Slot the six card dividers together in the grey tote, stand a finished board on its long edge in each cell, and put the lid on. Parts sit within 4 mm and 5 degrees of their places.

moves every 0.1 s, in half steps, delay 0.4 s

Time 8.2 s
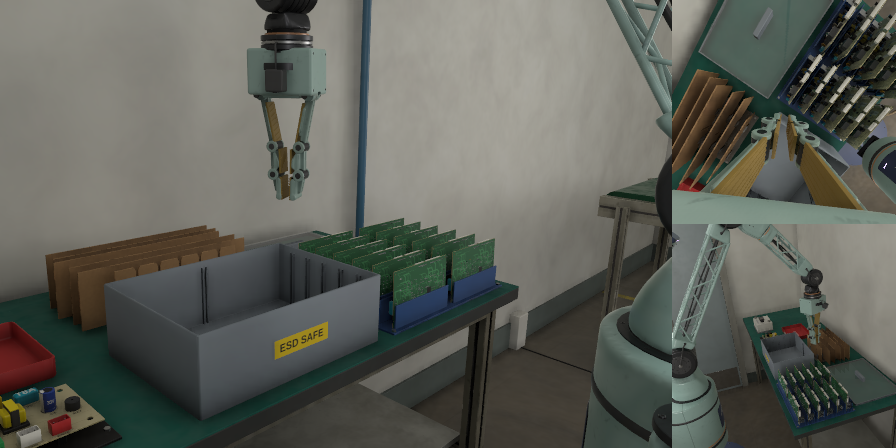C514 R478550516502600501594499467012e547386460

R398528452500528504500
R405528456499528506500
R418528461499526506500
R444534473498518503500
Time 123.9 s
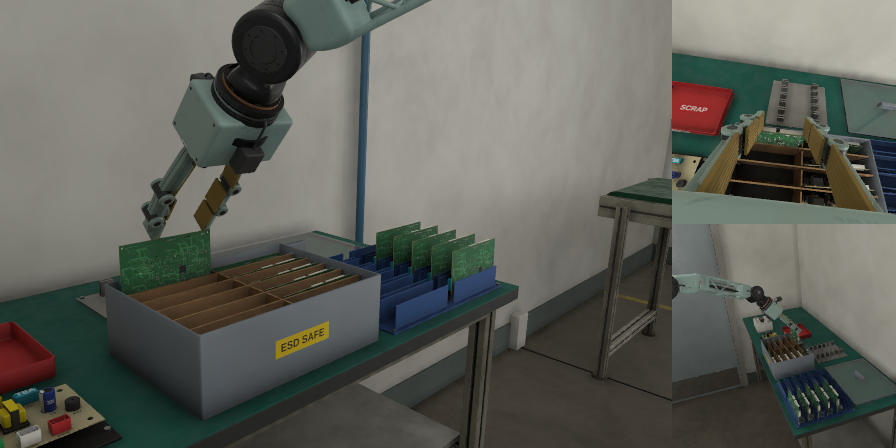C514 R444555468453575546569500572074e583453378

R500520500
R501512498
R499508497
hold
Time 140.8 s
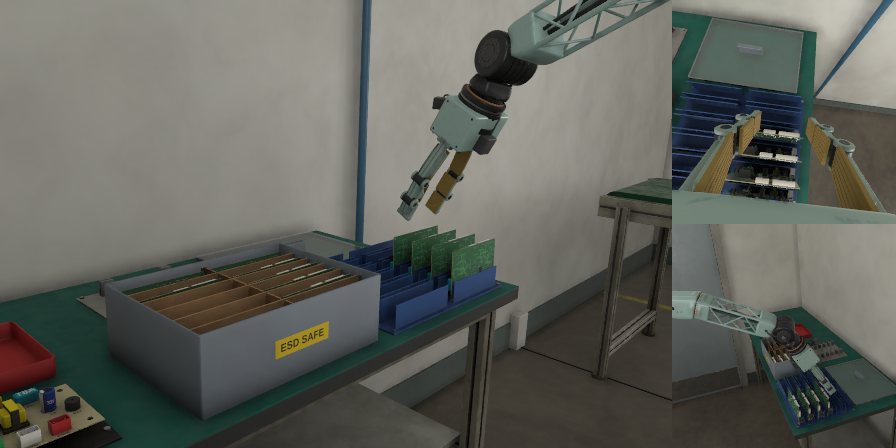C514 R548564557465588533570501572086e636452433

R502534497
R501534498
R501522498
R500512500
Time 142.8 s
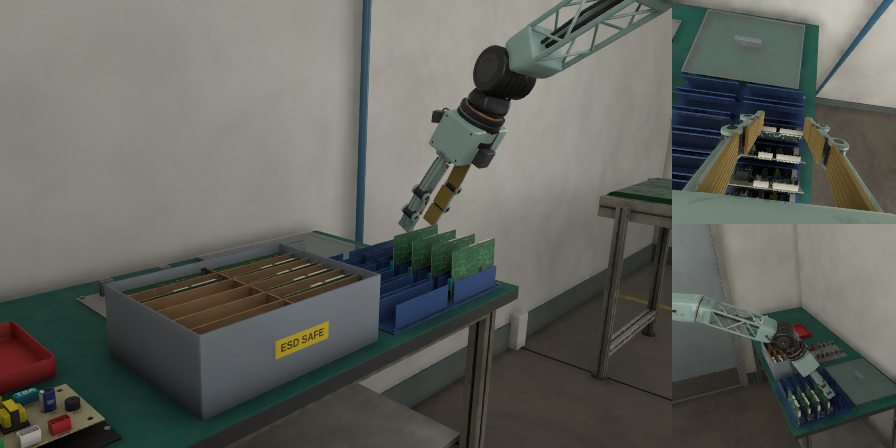C514 R548569556465587534570500572074e635454434

R451424449
R436452432
R426478422502500501500
R425490416
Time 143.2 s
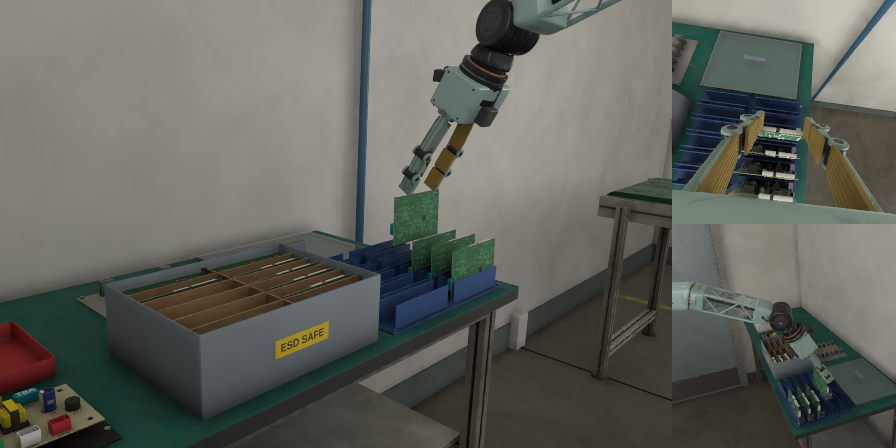C514 R546548554465587534570500572074e637446430

R423498415
R425500416498498499500
R425500416
R425500416
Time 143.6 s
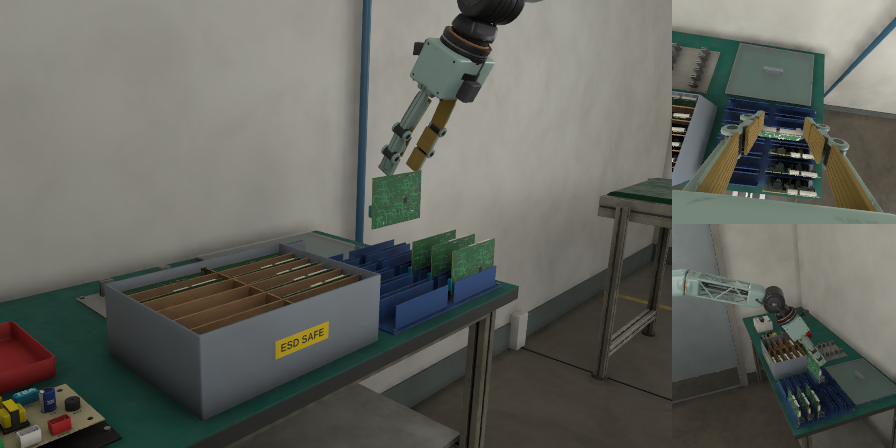C514 R533539540465587535570499571074e632437420

R425500416
R425498416499500502500
R425500416
R423500415499498502500
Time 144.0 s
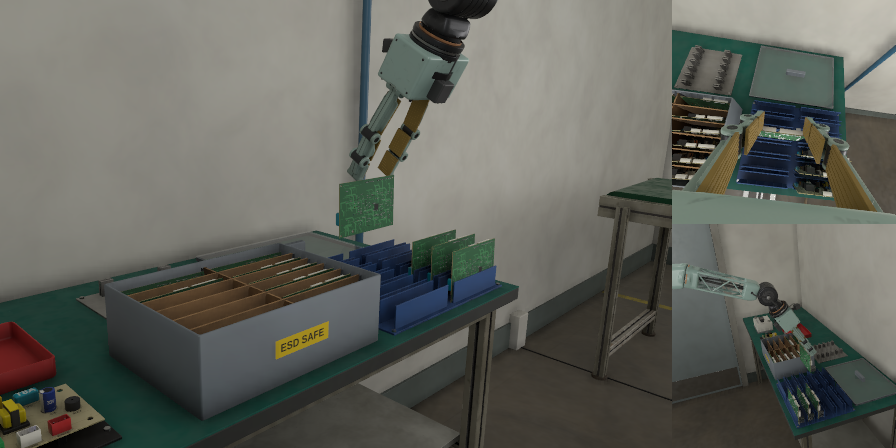C514 R518539523465587535570499572074e624433410

R425498416
R425500416
R425500416
R424500418501498503500
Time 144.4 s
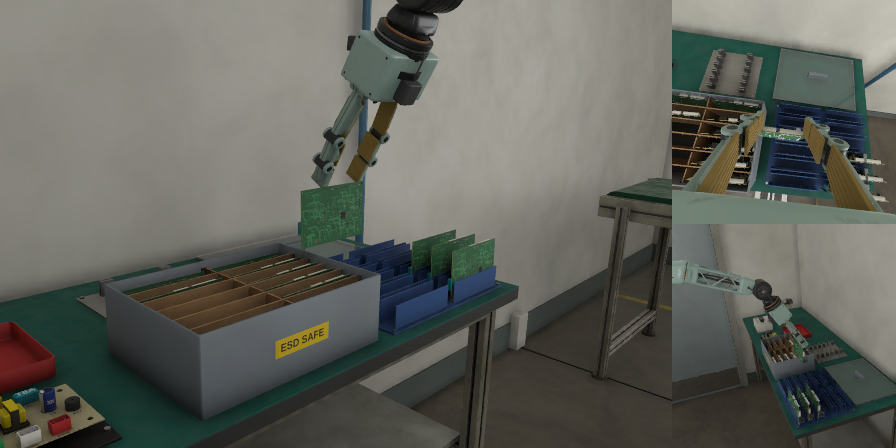C514 R502539505465587535570499572074e616431400

R424498418
R423500415
R423500415
R425500416
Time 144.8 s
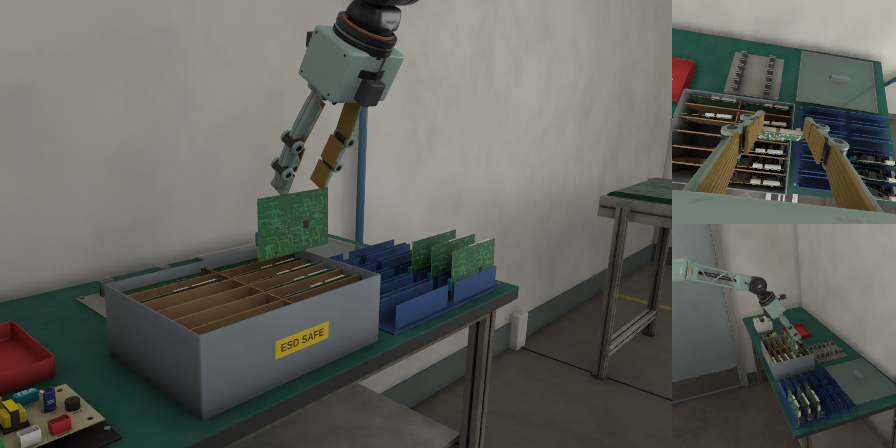C514 R487539488465587535569499572074e608431391

R426500417501500503500
R430502422
R447510441
R469520467
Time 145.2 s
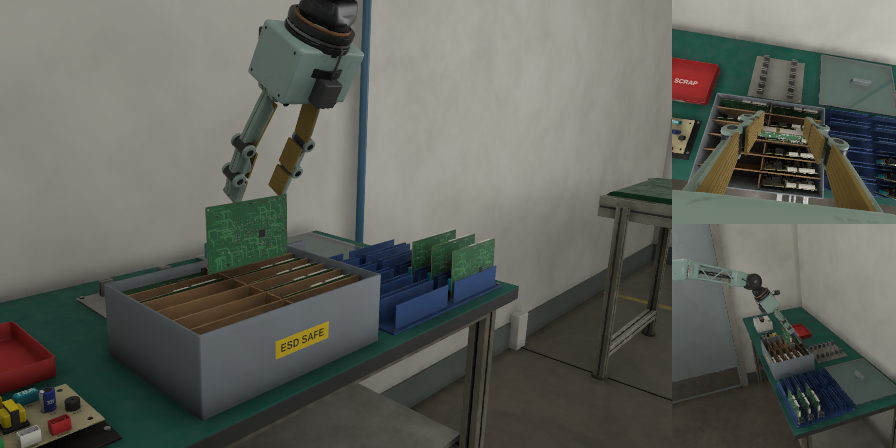C514 R471539470464586535569499572074e599434382

R487520487
hold
hold
hold
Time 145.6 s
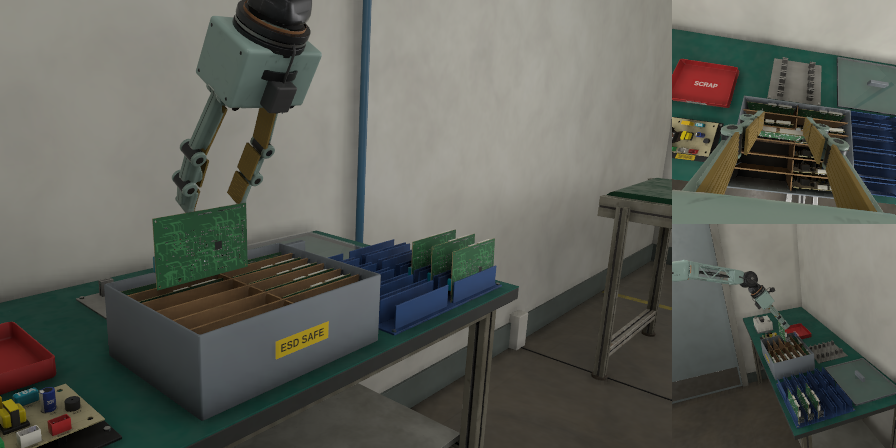C514 R458541456464586536570499572074e591438373

R502516501
R503530499
R500550500
R500562500502500501500
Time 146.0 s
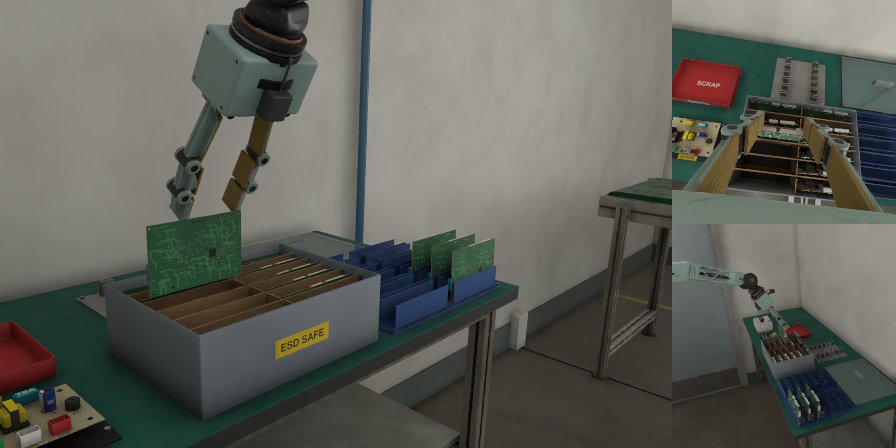C514 R458542455463586535569500572074e590439373

R500572500
R501576498503498502500
R499570497502496504500
R498560499502494504500
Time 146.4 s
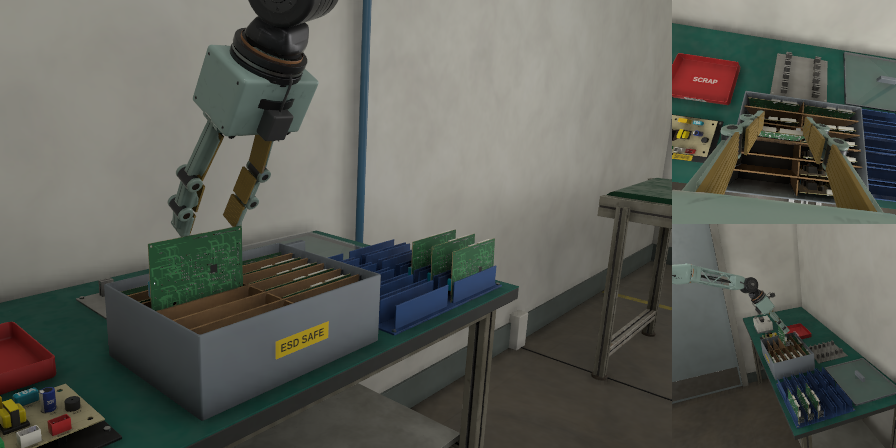C514 R458550455463586535569500572074e589440373

R500542500
R500530500502496501500
R500520500
R500514500
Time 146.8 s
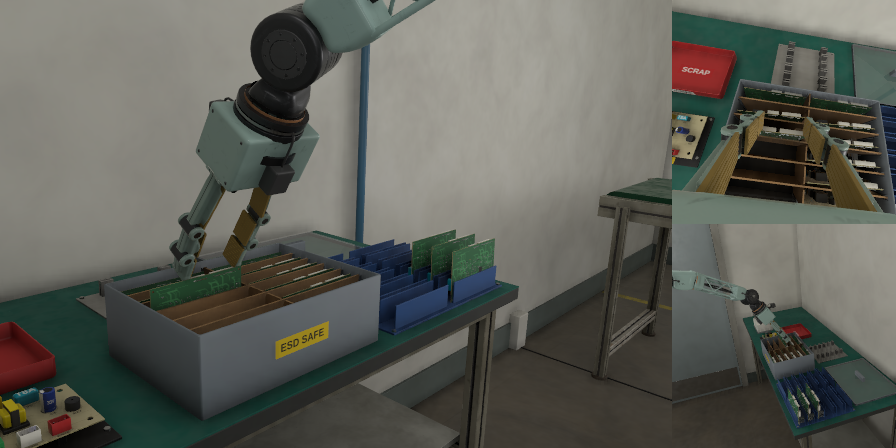C514 R457565455461584537568500573074e587445374

hold
hold
R500502500500500500500
hold
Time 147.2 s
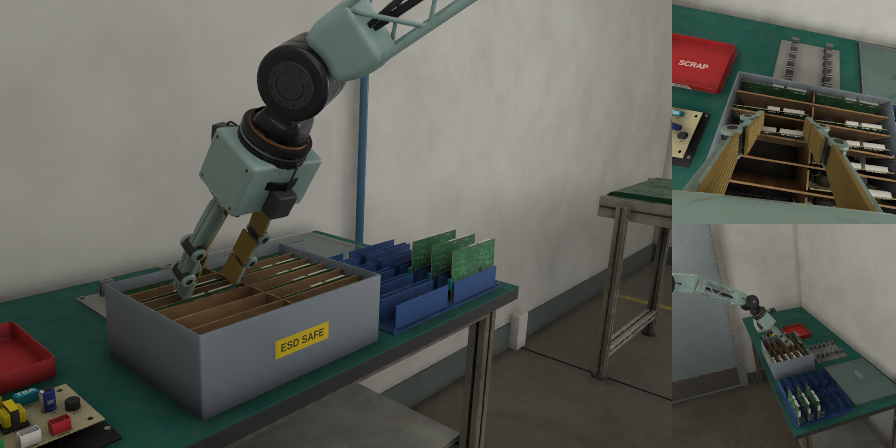C514 R457571455459584537566499575074e586447375

hold
R500502500500500500510
R500502500500500500504
hold
hold
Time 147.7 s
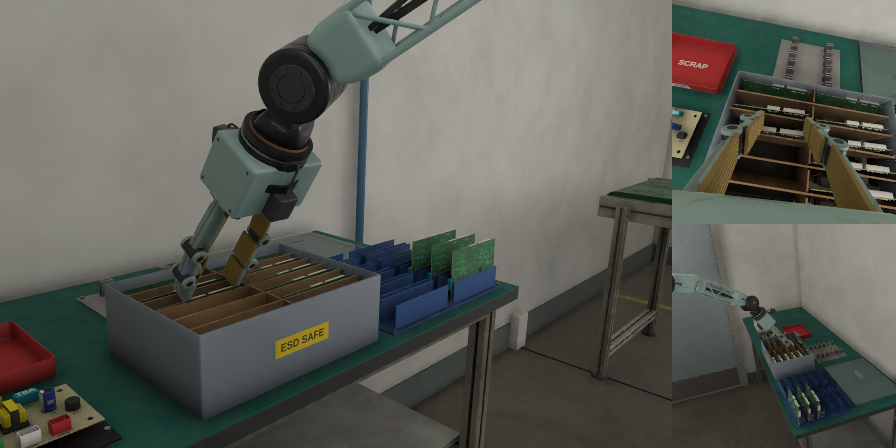C514 R457571455459583537566500575074e586447376

hold
hold
hold
R500496500
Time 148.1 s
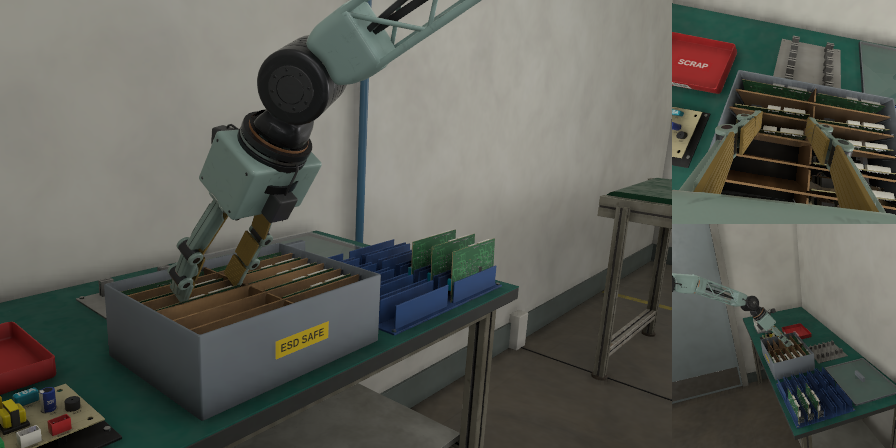C514 R457571455459584537566500575083e585448376

R500490500
R502470501
R509452508
R533446530
R558458554498500496500
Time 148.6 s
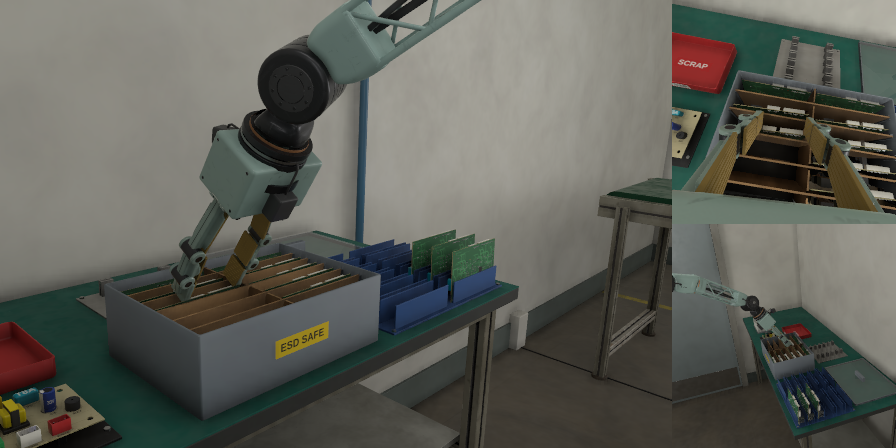C514 R457571455459583537566500575078e586447376

R577478573
R581492578497502498508
R586500581497502498500
R585500583496502495500
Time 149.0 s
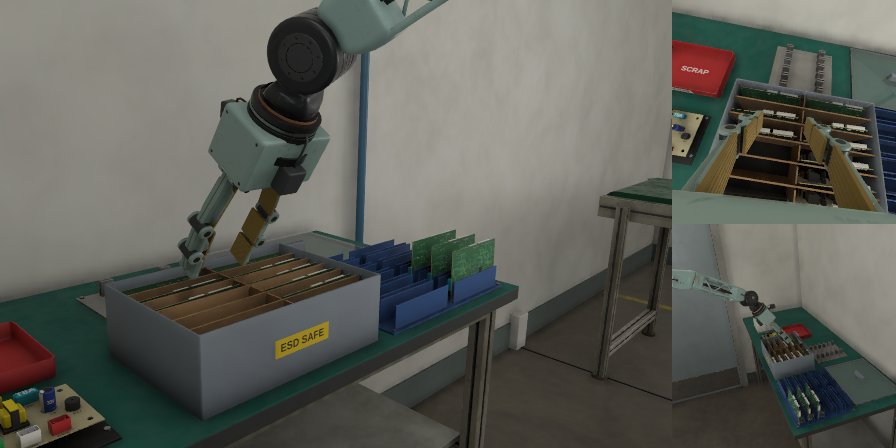C514 R462562459459583537566499575078e589442376

R588500582
R586498581498502496500
R586498581498502496500
R585502580496502495500
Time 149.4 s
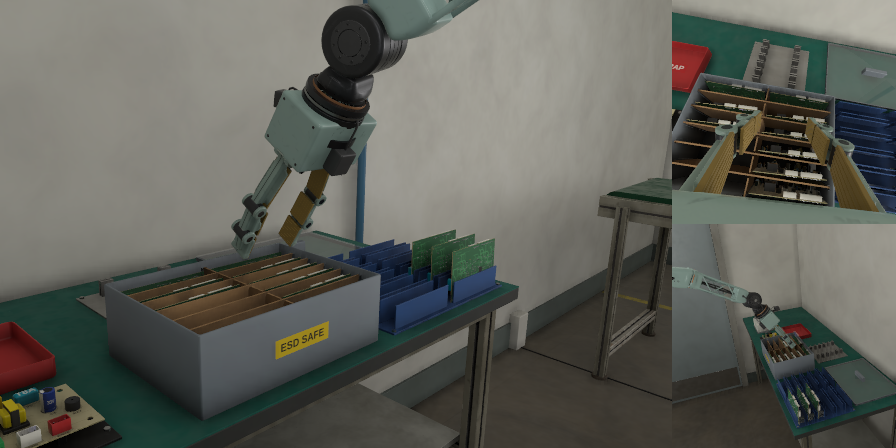C514 R478560475461585535567500575086e598437385

R586502581
R586500581498502496500
R586500581498502496500
R586500581498502496500
